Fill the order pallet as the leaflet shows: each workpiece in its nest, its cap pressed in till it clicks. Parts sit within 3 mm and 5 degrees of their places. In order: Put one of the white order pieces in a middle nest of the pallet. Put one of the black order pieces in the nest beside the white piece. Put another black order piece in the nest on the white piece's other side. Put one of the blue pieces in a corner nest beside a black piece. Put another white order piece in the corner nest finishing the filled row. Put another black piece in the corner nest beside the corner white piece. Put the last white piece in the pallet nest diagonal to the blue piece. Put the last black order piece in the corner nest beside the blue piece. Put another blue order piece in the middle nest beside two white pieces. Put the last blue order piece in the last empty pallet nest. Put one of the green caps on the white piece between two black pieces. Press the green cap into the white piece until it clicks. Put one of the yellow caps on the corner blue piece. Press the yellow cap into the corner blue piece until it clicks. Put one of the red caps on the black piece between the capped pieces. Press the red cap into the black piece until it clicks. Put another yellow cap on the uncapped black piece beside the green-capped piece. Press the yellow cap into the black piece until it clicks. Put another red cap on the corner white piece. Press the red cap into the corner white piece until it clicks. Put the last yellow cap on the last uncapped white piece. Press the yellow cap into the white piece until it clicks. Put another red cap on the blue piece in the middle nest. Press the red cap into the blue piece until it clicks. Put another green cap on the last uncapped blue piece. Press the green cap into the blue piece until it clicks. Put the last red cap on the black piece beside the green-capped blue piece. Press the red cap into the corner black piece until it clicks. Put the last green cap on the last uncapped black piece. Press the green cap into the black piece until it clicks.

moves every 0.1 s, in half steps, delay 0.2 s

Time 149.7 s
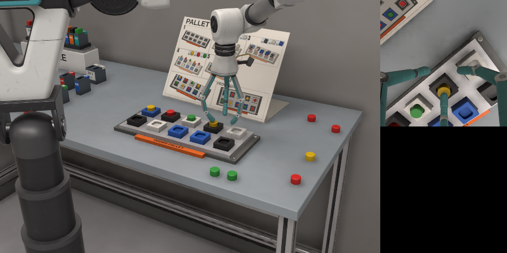C527 R522654570499600500480499402056t500465699i530518700m472517697e556536501

Rm496500504
R500508498m496500505
R498496498
R504488498m495500505
R520484499m495501503
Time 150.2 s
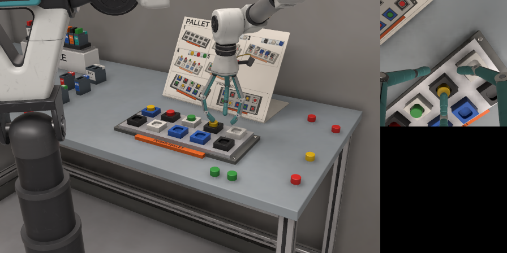C527 R523654570498600499480499402056t500465699i530518700m471517699e556536501

R548484500
R582486498
R612488498m502500498
R631492498m503500498
R639494498
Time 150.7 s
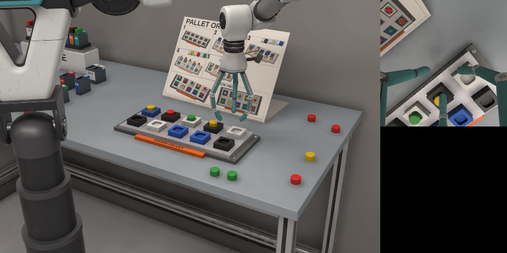C527 R534652570500600499480499402058t500465699i530518700m467518702e556530499

R642496498m501500499
R642496498
R644496499
R642496498
R642496498
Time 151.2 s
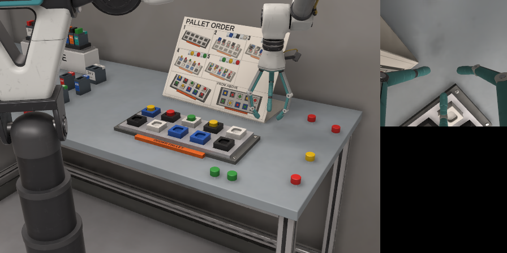C527 R563652570500600499480499402057t500465699i530518700m470517700e556526497

R641498496
R641498498
R641502498
R640508500
R621518497
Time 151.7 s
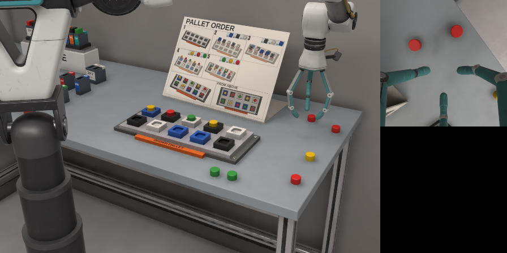C527 R592652571499600499480499402057t500465699i530518700m470517700e556535500

R587532494
R549534494
hold
R504508496500500496500
hold
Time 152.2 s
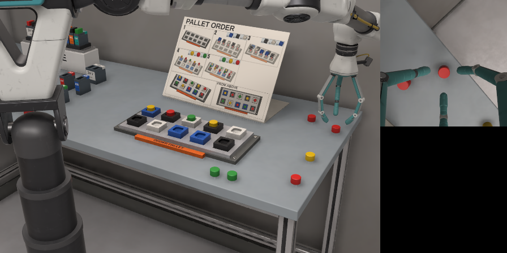C527 R610657571499600500480499402057t500465699i530518700m470517700e554552507

hold
hold
R496522496t500505500i495497500m505497500
R494542496t500511500i490494500m510494500
R492544497t500512500i489494500m511494500
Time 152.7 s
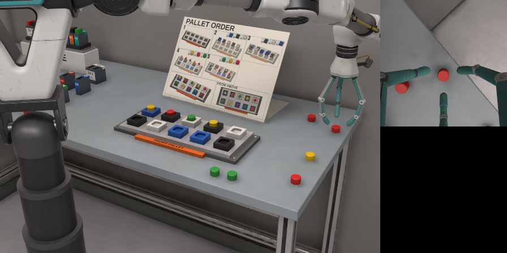C527 R610658571500600500480500402055t500466699i529517700m471517700e554552507

R492526497t500512500i489493500m511494500
Rt500512500i490494500m511494500
Rt500503499i495497498m505497498
Rt500506497i491495496m509495496
Rt500507497i489494495m510494495
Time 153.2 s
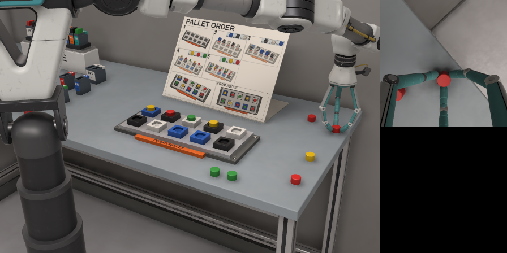C527 R610664571500600500480500402023t500483700i516509700m485509700e553557508

Ri490495497m509495497
Rm509495497
hold
R496492496
R496476496
R492456495
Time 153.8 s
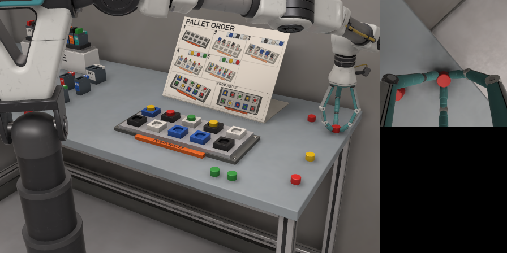C527 R610664571500600500480500402021t500483699i515508699m485508699e553557508

R473432492
R445420488
R409428481
R381446475e509384455
R362470472
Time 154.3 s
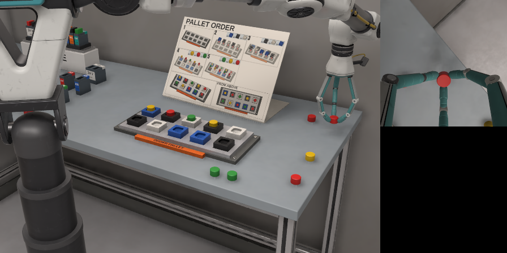C527 R604653570501600500480500402021t500483699i515508699m485508699e556541502

R356484471
R356494471
R358496471
R358498473
R358498474
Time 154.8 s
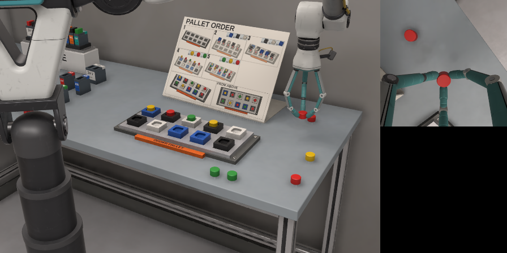C527 R576650565502600500480500402021t500483699i515508699m485508699e556522495

R356498473
R358498474
R358500474
R363502476
R385510480
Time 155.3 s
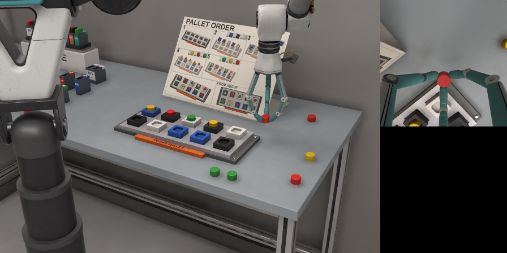C527 R548650560501600500480500402021t500483699i515508699m485508699e554515495

R415516484
R451514490
R474508494m510496497
hold
hold
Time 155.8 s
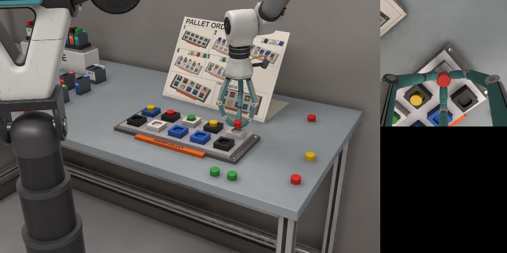C527 R532653557501600500480500402021t500483699i515508699m485509699e555518497

hold
R498500498
R498504498
R498510498
R498516498
R498516498
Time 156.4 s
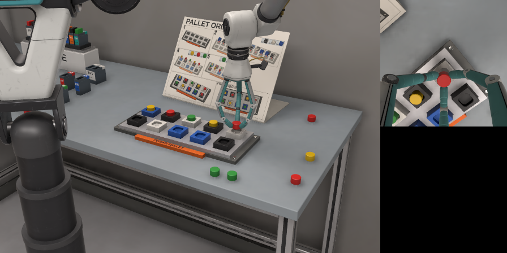C527 R531654557501600500480500402021t500483698i515508699m485509699e555519498

R498512498
R498506498
hold
hold
hold
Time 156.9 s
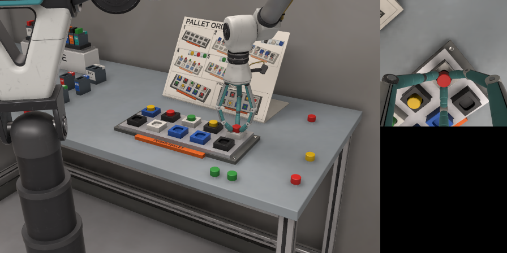C527 R532656557501600500480500402021t500483698i515508699m485509699e555521498

Rt500503499i495498498m505497498
R496496498t500499500i500500501m501500500
Ri501500500m499501500
R498494498t500499500i501501500m499501500
R498492498t500498500i502501500m498501500
R498488498t500497500i502502500m498501500
R500480500t500491500i508505500m493504500
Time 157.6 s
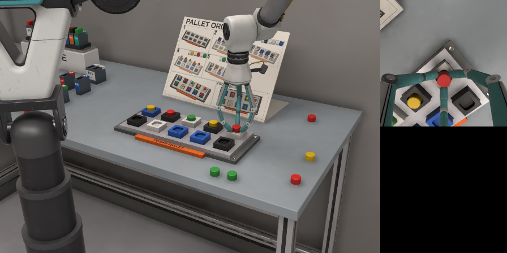C527 R532656557501600500480500402026t500481699i517510699m483510699e555520498

R508474503t500486501i512507500m488506500
R531476508t500488501m489506500
R553484514
R549498514i502501500
R529512508
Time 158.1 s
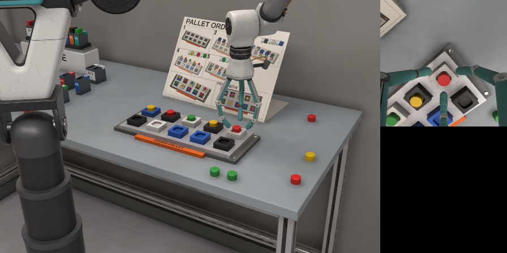C527 R536652558501600500480500402055t500466700i529517700m470517699e554517497

R510522503
R500526500
R498522498
Rm499499502
Rm498499503
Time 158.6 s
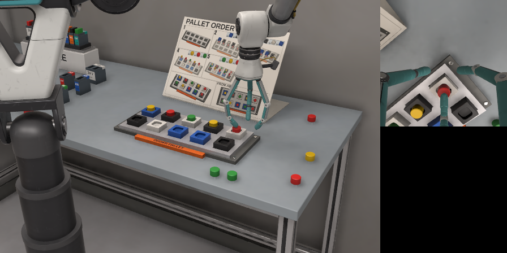C527 R539654560500600500480499402056t500466700i530517700m471518697e555520498

Rm497499504
Rm497500505
Rm496500505
R502508496m496500505
R498496496m495499505
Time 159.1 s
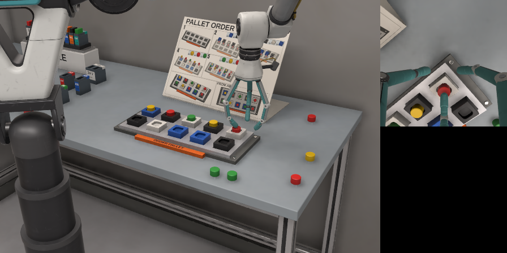C527 R539654560499600499480499402055t500466700i530517700m472518697e555520498

R505492490
R515494481m495500504
R539498467m496501502
R566500447
R589502428m503503500
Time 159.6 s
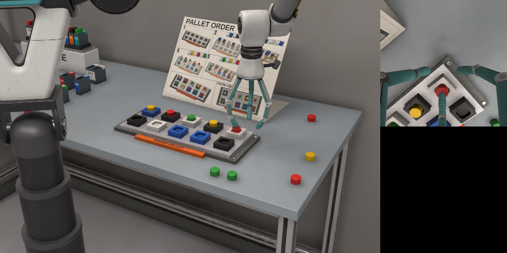C527 R541653558499600500480499402059t500466700i530517700m464515702e554516496

R604504419m505503499
R606500418m503500498
R606500418m502500498
R608500416m501500498
R608504418
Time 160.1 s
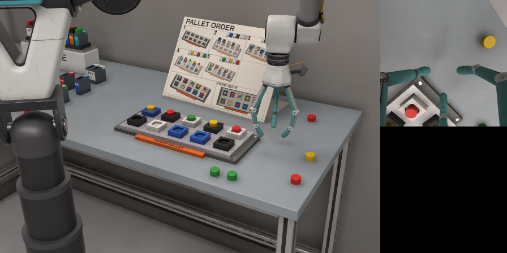C527 R561654543500600499480500402057t500466700i530517700m469518701e553509490

R596510427
R574518441
R547518461
R524512480
hold
